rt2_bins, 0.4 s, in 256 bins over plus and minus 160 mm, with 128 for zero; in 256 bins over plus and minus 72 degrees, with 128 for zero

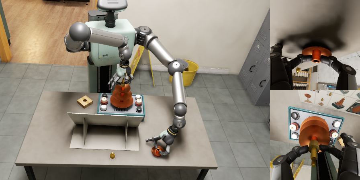R 300 17 248, -1 0 -100, -8 -100 0, 24, tips 0 -24 129, 23 77 145, 0 18 131, -23 86 142. L 701 118 17, 8 -50 -86, 98 19 -1, 18, tips 0 22 129, 23 -91 138, 0 -14 130, -23 -88 141. Base. Camera 1428 -445 1245, -68 34 -65, 37 93 9

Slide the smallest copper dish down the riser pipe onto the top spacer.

0 130 127 140 128 128 128 164 128 120 128 128 141 121 128 139 128 128 132 125 128 128 128 128 128 128 248 128 128 128 128 130 129 128 128 128 128 128 128 128 128 128
